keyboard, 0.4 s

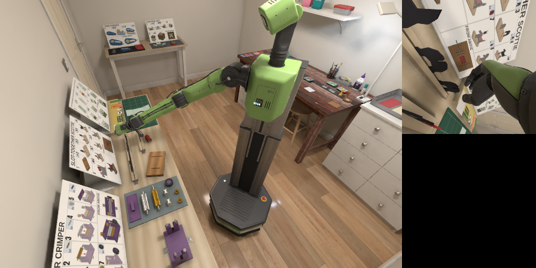R -516 839 914, -27 70 66, -92 0 -38, 20, tips 15 29 124, 24 64 125, 7 64 126, -10 40 66. Base. Camera 940, 0 69 73, 100 0 0

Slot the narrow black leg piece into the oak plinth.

> a1 f42 s2 k4 q1 l2 x1
